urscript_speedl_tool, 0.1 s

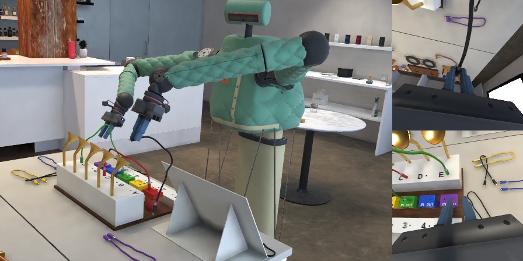R -418 562 2009, -40 76 -51, -79 -1 61, 23. L -174 375 1353, -35 89 -30, 66 1 -75, 13. Base. Camera 780, 2 25 97, 100 -6 0

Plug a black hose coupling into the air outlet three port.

speedl(in_tool([0.002, -0.012, 0.001, 0.00, 0.00, 0.00]), a=5) # right
rq_move(201) # right
speedl(in_tool([0.001, 0.002, -0.010, -0.02, -0.03, 0.06]), a=5) # left
rq_move(254) # left
set_base([0.000, 0.000, 0.00])
